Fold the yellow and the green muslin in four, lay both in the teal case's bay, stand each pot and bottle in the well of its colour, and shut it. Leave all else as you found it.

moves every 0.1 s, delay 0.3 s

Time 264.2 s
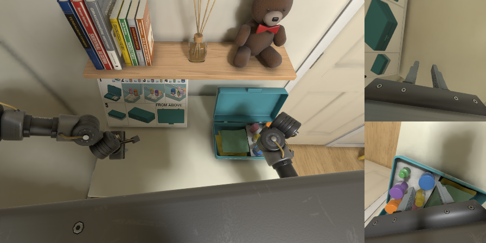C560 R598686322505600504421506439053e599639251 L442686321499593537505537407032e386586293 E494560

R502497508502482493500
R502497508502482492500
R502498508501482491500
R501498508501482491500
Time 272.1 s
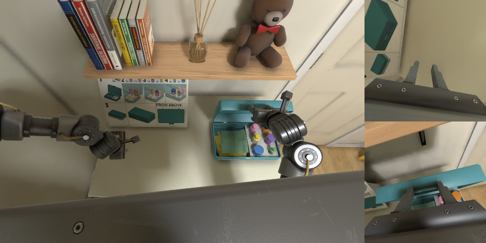C560 R584647344500565576600501499060e584642235 L443686321500593537505537407032e387586293 E494560

R499545458485499499505e479497466
R498548464486500499500e455499467
R498548471487500500500e447499473
R499546477489500500500e455498481
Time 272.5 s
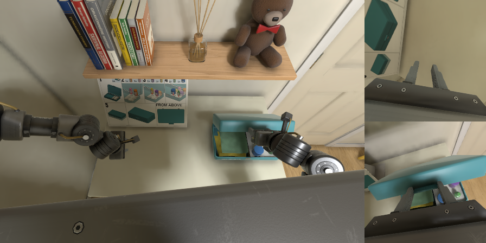C560 R584660323500578563600500499060e591639222 L443686321499593537504537407032e386586293 E494560

R500538485491501500500e471497488
R500531490492501500500e487498494
R500523494494501500500e495498497
R500518496496501500500
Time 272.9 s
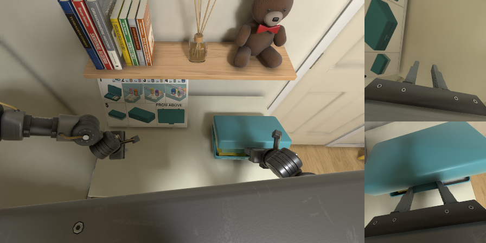C560 R584678313500587550600500500060e577638214 L443686321500593537505537407032e387586293 E494560

R500514498497501500500
R501512499
R501510499
R501508500
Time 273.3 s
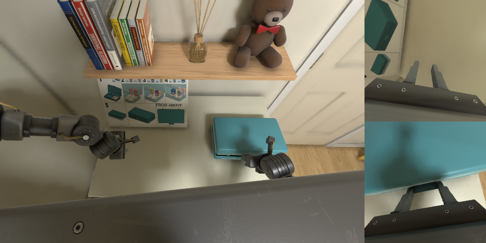C560 R584690309499591542600501499060e574638212 L443686321499593537505537407032e387586293 E494560

R501506500
hold
hold
R501501500
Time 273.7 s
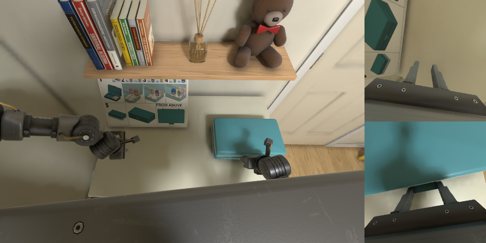C560 R584693309500591542600501499060e575637211 L443686321500593537505537407032e387586293 E494560

hold
R501499500
R501498500
R501497500
hold
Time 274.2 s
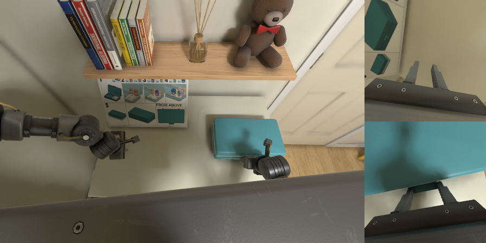C560 R584694309500591542600501499060e575637211 L443686321499593537505537407032e387586293 E494560

hold
hold
R500500500500500500500
hold
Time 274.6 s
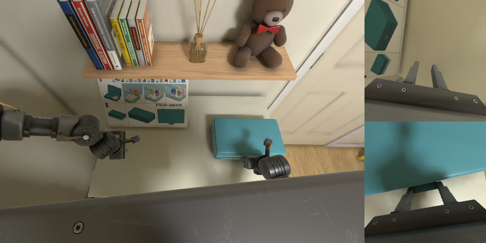C560 R584693309500591541600501499060e575638211 L443686321499593537505537407032e387586293 E494560

hold
hold
R500500500
hold
hold
hold
R500500500500500500514
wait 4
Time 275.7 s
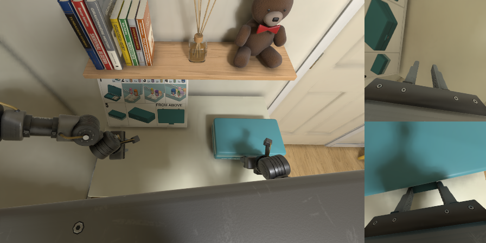C560 R584694309500591541600501499060e575638211 L443686321499593537505537407032e387586293 E494560

hold
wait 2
R500489493
R500478487
R499473483e504497492
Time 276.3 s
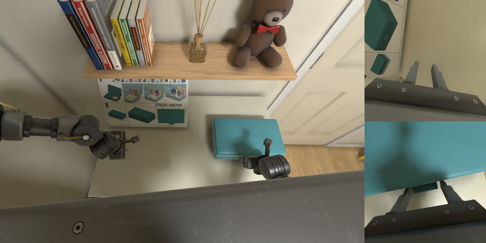C560 R584694309500591541600501499074e575638211 L443686321499593537505537407032e387586293 E494560

R499473482e522498495
R500474482e539499502
R501479484e555497507
R501484487e570492511
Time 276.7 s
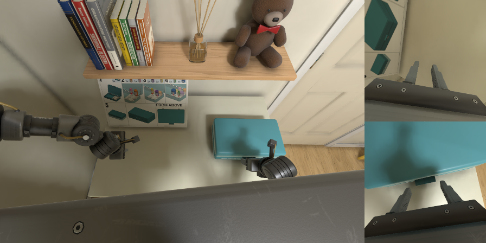C560 R584683303500591541600500499074e578637209 L443686321500593537505537407032e387586293 E494560

R499485489e582486518
R498485489500500500500e592476530
R498486490e596465545
R499490491e583461555
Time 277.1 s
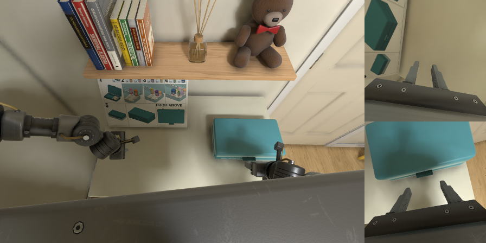C560 R584675297500591541600500499074e603633213 L443686321499593537505537407032e387587293 E494560

R499492493499499502500e566458560
R497492495e557455564
R502494492499500500500e546453558
R506497493e525469534
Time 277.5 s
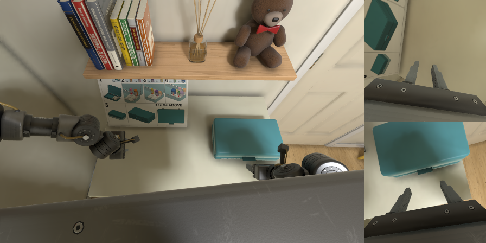C560 R583669294500591542600500499074e636619234 L443686321499593537505537407032e386586293 E494560

R504499496499501500500e510487512
R501499498499500501500e502496502
hold
hold
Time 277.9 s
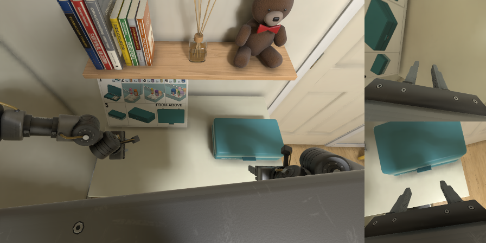C560 R584668292501591542600500499074e647607249 L443686320499593537504537407032e387586293 E494560

hold
hold
hold
R500500500
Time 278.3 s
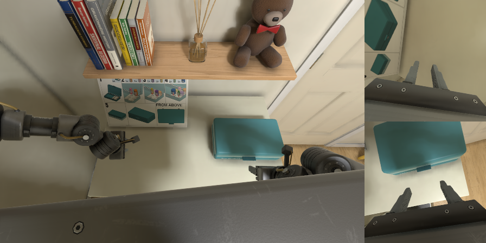C560 R584668291500591541600500499074e648606250 L443686321499593537505537407032e387586293 E494560

hold
hold
hold
hold
hold
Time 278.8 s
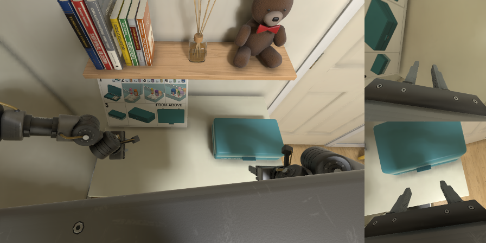C560 R584668292500591541600500499074e648606250 L443686321499593537505537407032e387586293 E494560

hold
hold
hold
hold
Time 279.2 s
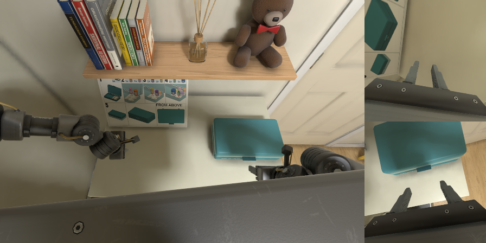C560 R584668292500591541600500499074e648606250 L443686321499593537505537407032e387586293 E494560

hold
hold
hold
hold
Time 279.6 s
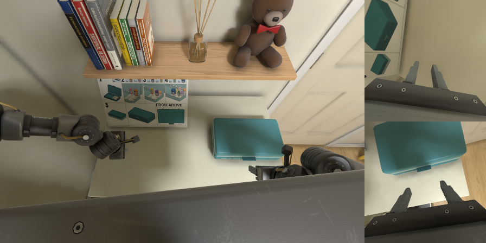C560 R584668292500591541600500499074e648606250 L443686321499593537505537407032e387586293 E494560

done
